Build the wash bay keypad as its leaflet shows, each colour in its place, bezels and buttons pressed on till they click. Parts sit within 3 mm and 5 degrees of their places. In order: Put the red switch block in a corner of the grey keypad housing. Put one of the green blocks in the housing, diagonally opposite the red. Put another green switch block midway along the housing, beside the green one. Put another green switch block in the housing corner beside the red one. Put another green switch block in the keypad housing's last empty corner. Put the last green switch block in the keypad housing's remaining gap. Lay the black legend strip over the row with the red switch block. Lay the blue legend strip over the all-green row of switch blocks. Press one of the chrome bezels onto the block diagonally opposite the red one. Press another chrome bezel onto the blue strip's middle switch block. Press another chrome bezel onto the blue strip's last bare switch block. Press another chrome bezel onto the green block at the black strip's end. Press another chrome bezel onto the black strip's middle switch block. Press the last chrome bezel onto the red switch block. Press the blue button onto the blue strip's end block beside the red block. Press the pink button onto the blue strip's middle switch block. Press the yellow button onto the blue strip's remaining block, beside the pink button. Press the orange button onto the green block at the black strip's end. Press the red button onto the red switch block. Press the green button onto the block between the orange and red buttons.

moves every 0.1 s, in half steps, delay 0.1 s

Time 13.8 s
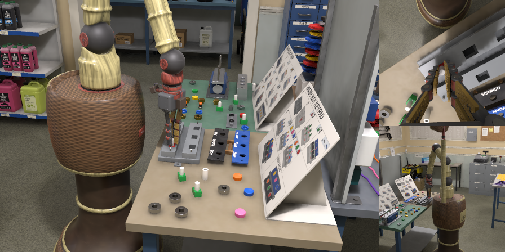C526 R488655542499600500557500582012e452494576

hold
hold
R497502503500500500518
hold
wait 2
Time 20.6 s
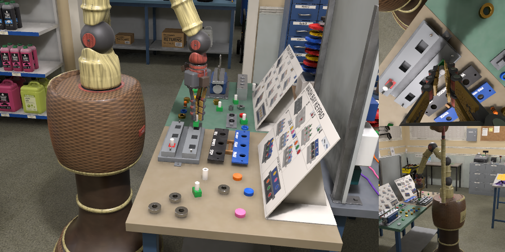C526 R510647577499600500577500564011e457490596

hold
hold
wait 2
R499502498
R500506498500498500500
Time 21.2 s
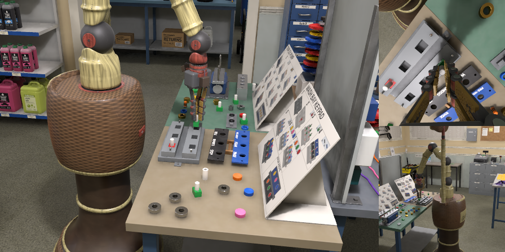C526 R510647577499600500577500564011e457490596

R499510498
R498514500
R498520500
R498524500
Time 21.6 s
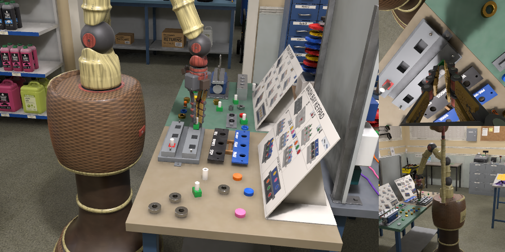C526 R511650577499600500576501564011e459492595

R498530501
R498522501
R498510500
R496502501500500498500
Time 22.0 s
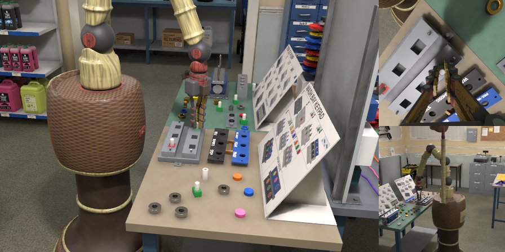C526 R511655577499600500577501564011e462495594

hold
hold
hold
R498502501500500500519
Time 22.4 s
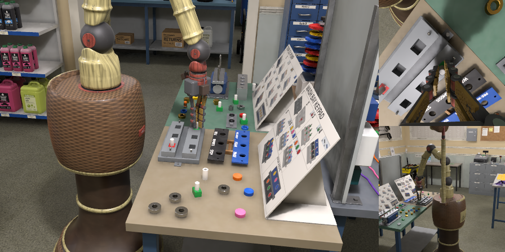C526 R511655577500600500577500564011e462494594

hold
hold
hold
hold
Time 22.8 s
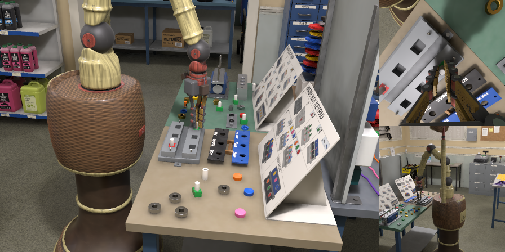C526 R510655577500600500577500564014e462494594

hold
hold
hold
hold
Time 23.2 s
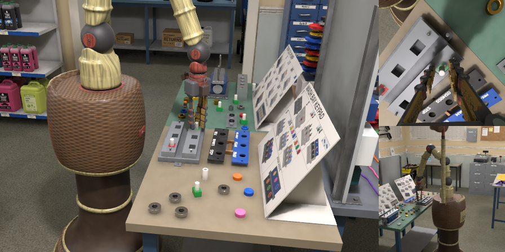C526 R511656577500600500577500564030e463495594

hold
R498478500
R498458493
R499440473500498500500
R497442448500496500500
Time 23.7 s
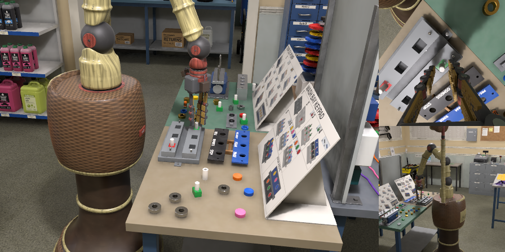C526 R511650577500600500577500564030e460493594

R497460415500492500500
R496484392501490502500
R497500380500488502500
R500502378500488500500
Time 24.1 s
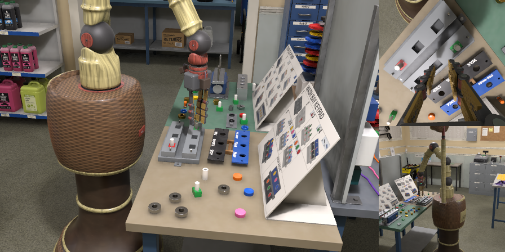C526 R510644559500600501573500568030e455490589

R497500380498490500500
R495500379498490500500
R495500381498490501500
R497502382498488501500
